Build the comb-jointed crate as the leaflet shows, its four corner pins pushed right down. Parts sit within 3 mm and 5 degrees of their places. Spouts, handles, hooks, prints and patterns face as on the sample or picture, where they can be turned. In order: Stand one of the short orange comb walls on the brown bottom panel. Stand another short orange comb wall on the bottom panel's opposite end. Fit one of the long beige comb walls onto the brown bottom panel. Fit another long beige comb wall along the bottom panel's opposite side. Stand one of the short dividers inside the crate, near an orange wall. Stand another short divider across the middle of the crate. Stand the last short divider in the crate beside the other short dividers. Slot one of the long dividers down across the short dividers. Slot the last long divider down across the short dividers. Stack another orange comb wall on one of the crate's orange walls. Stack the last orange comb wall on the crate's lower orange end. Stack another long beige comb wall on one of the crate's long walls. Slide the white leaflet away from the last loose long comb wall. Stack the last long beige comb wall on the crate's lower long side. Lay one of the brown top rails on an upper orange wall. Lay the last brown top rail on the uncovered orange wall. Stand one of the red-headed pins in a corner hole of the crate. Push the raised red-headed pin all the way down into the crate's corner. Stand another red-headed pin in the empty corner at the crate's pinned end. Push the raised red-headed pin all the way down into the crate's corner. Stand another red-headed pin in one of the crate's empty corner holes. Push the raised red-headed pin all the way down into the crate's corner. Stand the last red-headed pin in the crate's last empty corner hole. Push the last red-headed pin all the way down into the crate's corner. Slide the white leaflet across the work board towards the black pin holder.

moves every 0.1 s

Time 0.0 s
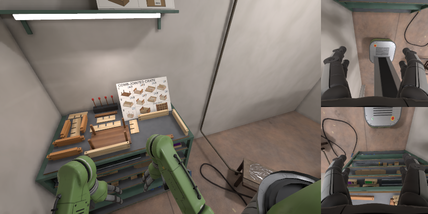C537 R503655320500600500405500470126t518426647i518574647m482574647r482426647e544620261 L444654298500600500595500530126t518574647i518426647m482426647r482574647e453617226 E482537

R500500499 L500500499
R500497499 L500497499
R501491499e500491500 L500491499e500491500
R501482499e500483500 L501483499e500484500
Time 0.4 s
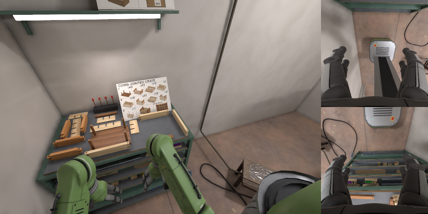C537 R503654320500600500405500470126t518426647i518574647m482574647r482426647e544619261 L444654298500600500595500530126t518574647i518426647m482426647r482574647e453616226 E482537

R500475499e500477500 L501475499e500479501
R500474499e500476500 L501474499e500478501
R500475499e500475500 L500474499e500477501
R501478499e500477500 L500477499e500477500
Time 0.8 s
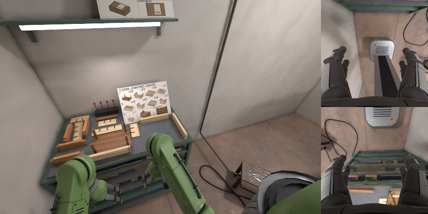C537 R503653320500600500405500470126t518426647i518574647m482574647r482426647e544619261 L444653298500600500595500530126t518574647i518426647m482426647r482574647e453618226 E482537

R501477500e500478500 L500477500e500477500
R500478500e500478500 L500478499e500478500
R500482499e500482500 L500482499e500479499
R500490499e500490499 L501490499e500487498
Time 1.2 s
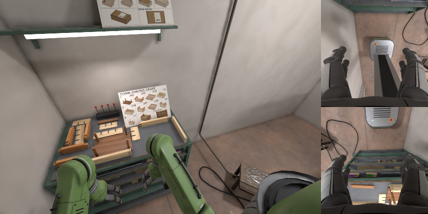C537 R503654320500600500405500470126t518426647i518574647m482574647r482426647e544620261 L444654298500600500595500530126t518574647i518426647m482426647r482574647e453617226 E482537

hold
hold
hold
R501499499
hold
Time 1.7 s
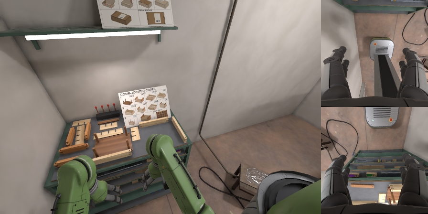C537 R503654320500600500405500470126t518426647i518574647m482574647r482426647e544619261 L444654298500600500595500530126t518574647i518426647m482426647r482574647e453616226 E482537

B503501500
B509503500
B518506500
L498501502 B528509499
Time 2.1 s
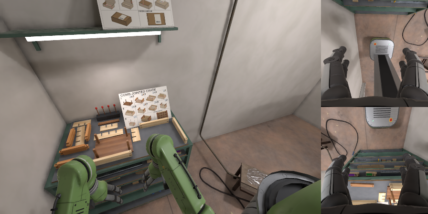C537 R503654321500600500405500470126t518426647i518574647m482574647r482426647e543619263 L444653299500600500595500530126t518574647i518426647m482426647r482574647e451617228 E482537

B537512499
B544515499
B550517499
B554518499
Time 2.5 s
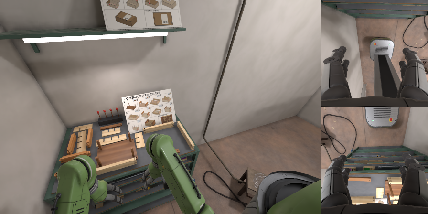C537 R503654321500600500405500470126t518426647i518574647m482574647r482426647e543619262 L444654299500600500595500530126t518574647i518426647m482426647r482574647e452617227 E482537

B557518499
B558519499
B559519499
B558519499
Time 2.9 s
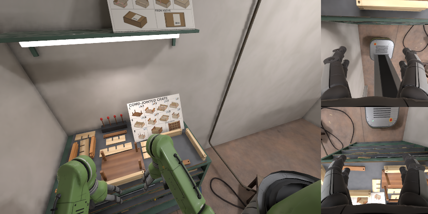C537 R503654320500600500405500470126t518426647i518574647m482574647r482426647e542619264 L444654298500600500595500530126t518574647i518426647m482426647r482574647e451617229 E482537

B554518499
B550517499
B544515499
B537512500
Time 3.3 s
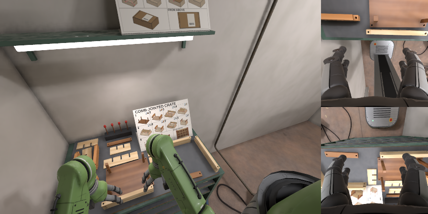C537 R504654320500600499405500470126t518426647i518574647m482574647r482426647e544619262 L444654298500600500595500530126t518574647i518426647m482426647r482574647e452616226 E482537

B529509500
B521506500
B511504499
hold
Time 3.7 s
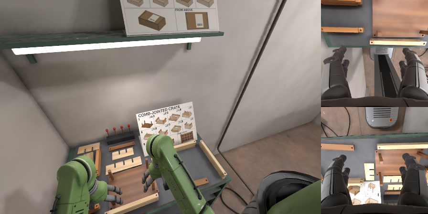C537 R504654319500600500405500470126t518426647i518574647m482574647r482426647e545619259 L445654297500600500595500530126t518574647i518426647m482426647r482574647e454616224 E482537

hold
hold
hold
hold
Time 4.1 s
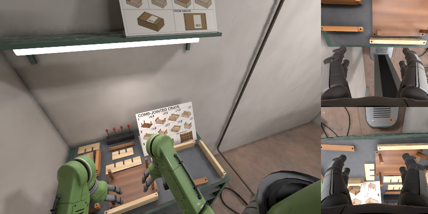C537 R503654321500600500405500470126t518426647i518574647m482574647r482426647e544619262 L444654298500600500595500530126t518574647i518426647m482426647r482574647e452617227 E482537

hold
Rt500505500i500495500m500495500r500505500 L494502504t500494500i500506500m500506500r500494500
Rt500511500i500489500m500489500r500511500 L489504508t500489500i500511500m500511500r500489500
Rt500511500i500489500m500489500r500511500e500499500 L480507515t500489500i500512500m500512500r500488500e496509519
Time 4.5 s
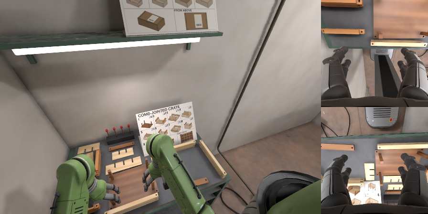C537 R503654320500600500405500470120t518432647i518568647m482568647r482432647e544619261 L442655300500600500595500530119t518568647i518432647m482432647r482568647e453617228 E482537

Rt500509499i500489499m500489499r500511499 L471510521t500491500i500511500m500511500r500489500
Rt500506500i500489500m500489500r500511500 L463513527t500494500i500511500m500511500r500489500
Rt500505500i500489500m500489500r500511500 L458515532t500495500i500511500m500511500r500489500
Rt500506500i500488500m500488500r500512500 L456516534t500495500i500511500m500511500r500489500e483501536
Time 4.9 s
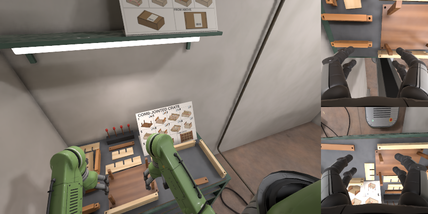C537 R503653320500600500405500470095t518442647i518554647m482554647r482446647e544618261 L427659311501600499595500530095t518557647i518447647m482447647r482553647e448620242 E482537

R500500499t500507500i500489500m500489500r500511500 L456516534t500493500i500511500m500511500r500489500e481494535
Rt500508500i500489500m500489500r500511500 L457516533t500492500i500511500m500511500r500489500e479492534
Rt500508500i500488500m500488500r500512500e500499500 L457516532t500491500i500511500m500511500r500488500e477497535
Rt500509500i500488500m500488500r500512500 L457515532t500491500i500512500m500512500r500488500
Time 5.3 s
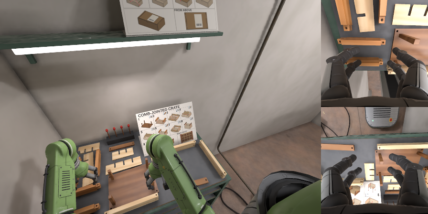C537 R503654320500600500405500470072t518452647i518540647m482540647r482460647e544618261 L409667326501600499595500530072t518548647i518460647m482460647r482540647e439617257 E482537

Rt500509500i500488500m500488500r500512500 L457515533t500491500i500512500m500512500r500488500
Rt500509500i500495500m500495500r500505500 L457515533t500492500i500512500m500512500r500488500
Rt500511500i500495500m500495500r500505500 L457516533t500490500i500506500m500506500r500494500
Rt500512500 L461514530t500488500i500506500m500506500r500494500
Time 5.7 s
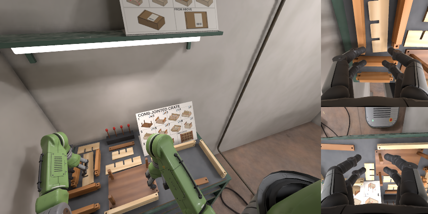C537 R503653320500600500405500470053t518462647i518531647m482531647r482469647e544618261 L393673338501600499595500530050t518538647i518472647m482472647r482528647e427614273 E482537

Rt500505499i500488498m500488498r500512498 L467512526t500488500i500504500m500504500
Rt500501500i500499500m500499500r500501500 L476508519502499501500t500497499i500507499m500507499r500493499
Rt500502500 L486505512t500490497i500518495m500518495r500483495
L494502505t500498500i500501500m500501500r500499500
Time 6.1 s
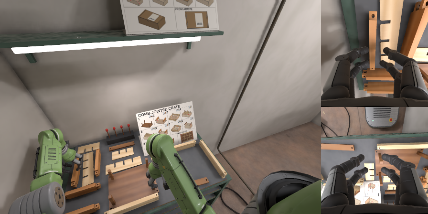C537 R504653320500600500405500470040t518470647i518526647m482526647r482474647e545618260 L380678348501600499595499531028t518526646i518482646m482482646r482518646e419608283 E482537

Lt500492499i500507498m500507498r500493498
Lt500500501i500491502m500491502r500508502
hold
hold
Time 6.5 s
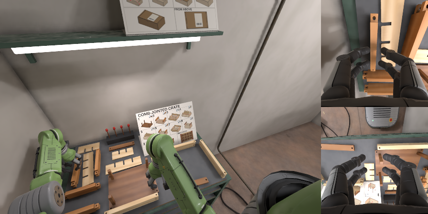C537 R503653320500600500405500470039t518472647i518527647m482527647r482473647e545617260 L379678349500600500595500531026t518522646i518480646m482480646r482520646e419608283 E482537

hold
hold
R502499498 L502498498r500501500
L502498498
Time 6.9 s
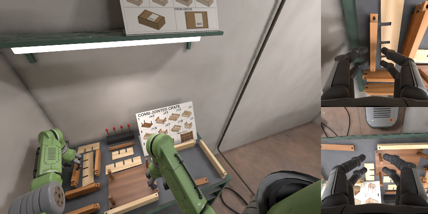C537 R504653320500600500405500470039t518472647i518527647m482527647r482473647e545617260 L379678349500600500595500531029t518522646i518477647m482477647r482523646e419608283 E482537

hold
hold
hold
hold
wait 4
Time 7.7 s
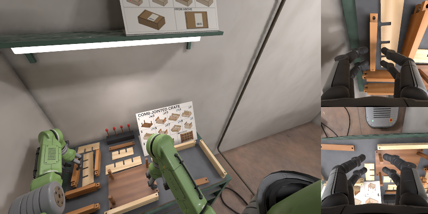C537 R504653320500600500405500470039t518472647i518527647m482527647r482473647e545617260 L379678349500600500595500531029t518522646i518477647m482477647r482523646e419608283 E482537

L500505499e498494503
L499511500
L498516501500501501500
L498518501
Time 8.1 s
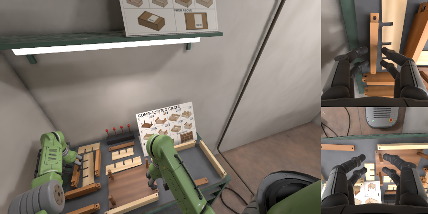C537 R504654320500600500405500470039t518472647i518527647m482527647r482473647e545618260 L378683349500600500595500531029t518522646i518477647m482477647r482523646e418608284 E482537

L499515500
L500510499
L501505499
hold
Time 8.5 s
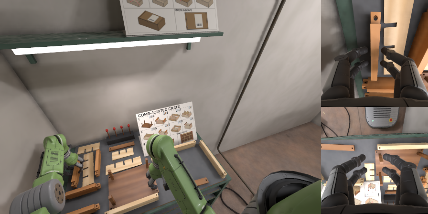C537 R504654319500600500405500470039t518472647i518527647m482527647r482473647e545618260 L378688350499600500595501530029t518522646i518477647m482477647r482523646e418609285 E482537

hold
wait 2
Lt500498500i500503500m500503500r500497500
Lt500496500i500505500m500505500r500495500
Lt500496500
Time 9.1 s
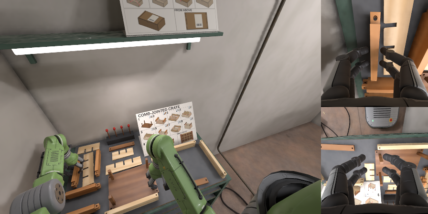C537 R504654320500600500405500470039t518472647i518527647m482527647r482473647e545618260 L378688350499600500595501530023t518520646i518480647m482480647r482520647e418609285 E482537

Lt500496500i500505500m500505500r500495500
Lt500496500i500505500m500505500r500495500
Lt500496500i500505500m500505500r500495500
Lt500496500i500505500m500505500r500495500
Lt500496498i500507497m500507497r500493497
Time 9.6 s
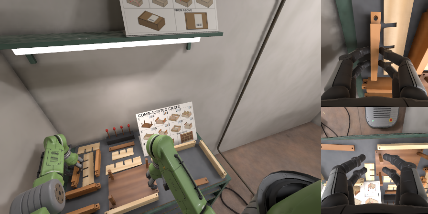C537 R504654320500600500405500470039t518472647i518527647m482527647r482473647e545618260 L378688350499600500595501530015t518516647i518484647m482484647r482516647e418609285 E482537

Lt500488494i500519491m500519491r500481491
Lt500480490i500529484m500529484r500471484
Lt500479489i500530483m500531483r500469483
hold
Lt500480490m500530484
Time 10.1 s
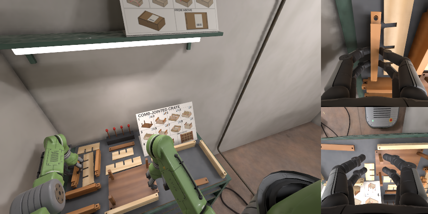C537 R504654320500600500405500470039t518472647i518527647m482527647r482473647e545618260 L378688350499600500595501530012t518514645i518486646m482486646r482514646e418609285 E482537

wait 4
L501498498
hold
hold
hold
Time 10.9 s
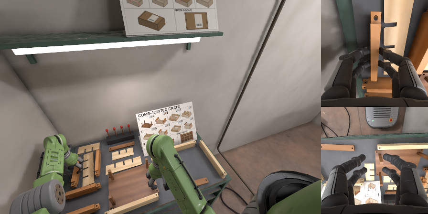C537 R504654320500600500405500470039t518472647i518527647m482527647r482473647e545618260 L378688349499600500595501530012t518514645i518486646m482486646r482514646e418609285 E482537

R505502502500501500500 L501492499
R510504506500502500500 L503484499
R517507511500503500500 L509474499
R524509515500505500500 L517467498
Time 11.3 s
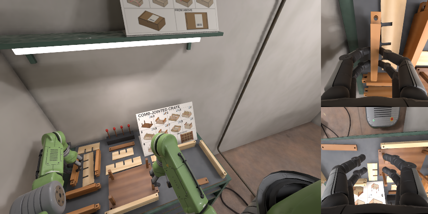C537 R509656323500600499404500473039t518472647i518528647m482528647r482473647e545619260 L380681349499600500595501530012t518514645i518486646m482486646r482514646e419609283 E482537

R531513521500506500500 L530464498
R536515525501507500500 L542466497
R538517526501508500500e500507509 L549471497
R538517526501508500500e500504510 L551475498e525502492
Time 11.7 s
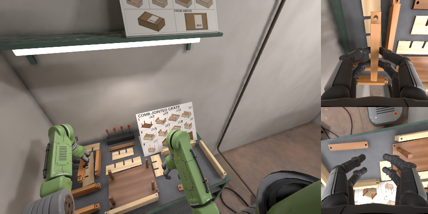C537 R523664334500600499401499484039t518472647i518528647m482528647r482473647e545624263 L397669348499600501595501530012t518514645i518486646m482486646r482514646e428610278 E482537

R538517527501508500500 L552478498
R537517526501507499500 L553480497499499499500
R532514523501506499500 L554481497
R526512518501506499500 L555484497
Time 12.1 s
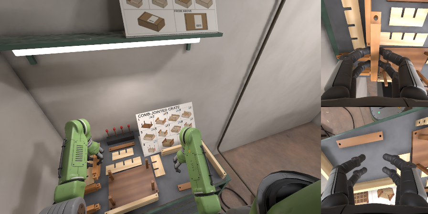C537 R538671344500600499400500494039t518472647i518528647m482528647r482472647e545626269 L419660347499600501595501531012t518514645i518486646m482486646r482514646e439611274 E482537

R519508512501504500500 L555487497
R513504507501503500500 L556490497
R506501503 L557494496
R501500500 L556497496
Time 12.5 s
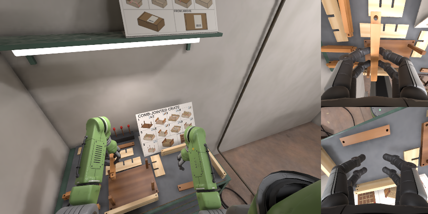C537 R542673347500600500400500498039t518472647i518528647m482528647r482472647e546628272 L442657346499600500595501531012t518514645i518486646m482486646r482514646e448611271 E482537

L555498496
L555498497
L555499497500499499500
L555499497
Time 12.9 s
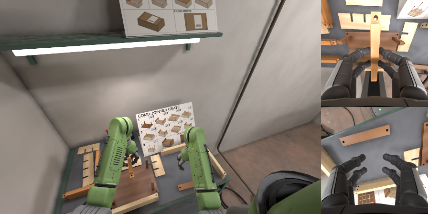C537 R542673348500600500400500497039t518472647i518528647m482528647r482472647e546628272 L463657346499600500595501532012t518514645i518486646m482486646r482514646e457612271 E482537

R500499499 L555499496
L555499496
L554504496
L550512497
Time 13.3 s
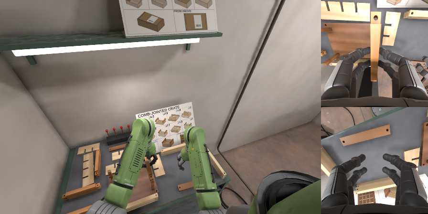C537 R542673348500600500400500497039t518472647i518528647m482528647r482472647e546628272 L489658344499600500595501532012t518514645i518486646m482486646r482514646e466612272 E482537

L534528497
L517542498
L504547498
L499542499
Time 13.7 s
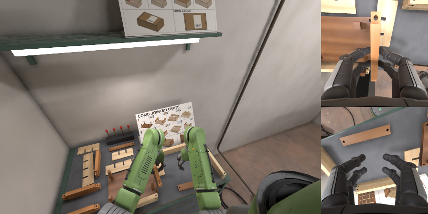C537 R542673348500600500400500497039t518472647i518528647m482528647r482472647e545628272 L496675344499600499595501532012t518514645i518486646m482486646r482514646e469620272 E482537

L497531499
L498519499
L498509499
hold
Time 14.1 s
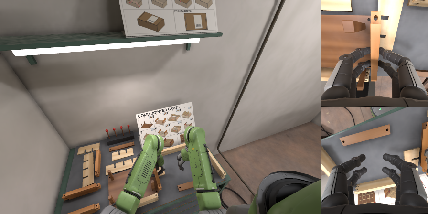C537 R542673348500600500400500497039t518472647i518528647m482528647r482472647e546628272 L496682344500600500595500532012t518514645i518486646m482486646r482514646e469624272 E482537

hold
L499499498
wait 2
L498499499
R498499498 L498499498
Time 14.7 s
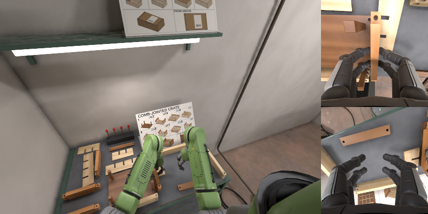C537 R542673348500600500400500497039t518472647i518528647m482528647r482472647e546628272 L496683344500600500595500532012t518514645i518486646m482486646r482514646e469624271 E482537

hold
hold
L499499499
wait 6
L497501499500499501500
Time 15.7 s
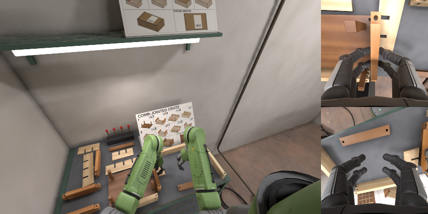C537 R541673347500600500400500497039t518472647i518528647m482528647r482472647e546628272 L496683344500600500595500532012t518514645i518486646m482486646r482514646e469624271 E482537

L494503499501498501500
L492505498
L492506496
L494505497
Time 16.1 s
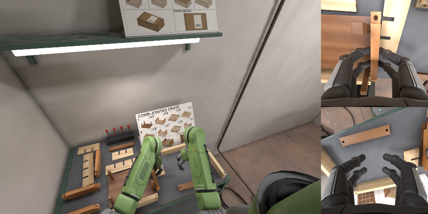C537 R541673347500600500400500497039t518472647i518528647m482528647r482472647e545628272 L493685343499600501594501534012t518514645i518486646m482486646r482514646e468625270 E482537

L497504498
L499503498
L500503498
hold
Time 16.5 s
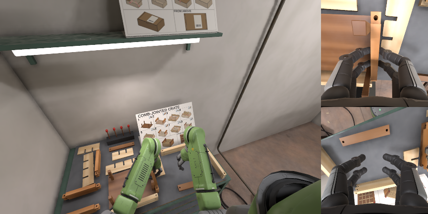C537 R541673347500600500400500497039t518472647i518528647m482528647r482472647e546628272 L492687343499600501594501534012t518514645i518486646m482486646r482514646e467626270 E482537

hold
L499499499
hold
Lt500485493i500523489m500523488r500476488
L499500499500500500500t500495498i500508497m500508497r500491497
Lt500501500i500499500m500499500r500501500
Lt500501500i500499500m500499500r500501500
Lt500502500i500499500m500499500r500502500
